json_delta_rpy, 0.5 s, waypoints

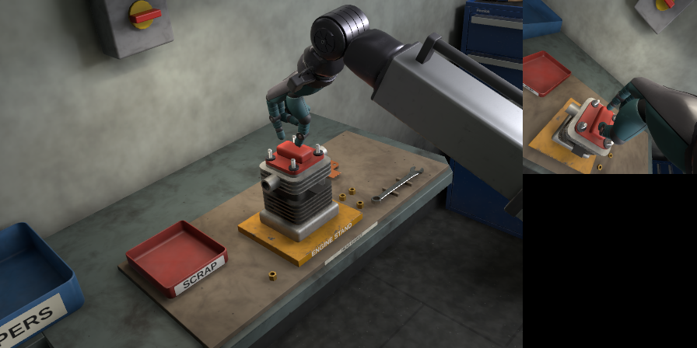R 750 230 224, 0 0 -100, 97 24 0, 12, tips 15 26 122, 15 69 123, 6 36 87, -8 32 79, -18 32 71. Base. Camera 31 644 658, 77 -37 -52, -49 -86 -11

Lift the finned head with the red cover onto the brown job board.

{"arm": {"position": {"x": 4.2, "y": -4.6, "z": -0.5}, "rotation": {"roll": -0.1, "pitch": 0.0, "yaw": -0.5}, "grip": 0.15, "thumb": {"thumb_x": -0.1, "thumb_y": -3.5, "thumb_z": 1.0}, "index": {"index_x": -0.5, "index_y": 5.0, "index_z": 0.0}, "middle": {"middle_x": 0.0, "middle_y": 1.5, "middle_z": 2.6}, "ring": {"ring_x": 0.0, "ring_y": -0.1, "ring_z": -0.3}, "little": {"little_x": 0.7, "little_y": 0.0, "little_z": 0.3}}}
